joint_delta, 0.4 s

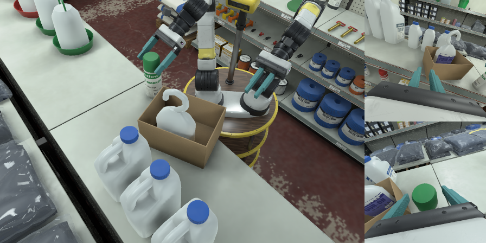R joints 5 -28 2 101 -45 64 45, 404 -389 1441, 57 -60 -57, -72 -69 0, 100. L joints -31 -18 -5 105 10 33 -21, 515 -21 1440, 73 -55 -41, -60 -80 0, 26. Camera 1190 -211 2075, -64 -4 -77, -8 100 1

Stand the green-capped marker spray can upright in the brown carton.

R503504492511494479505457
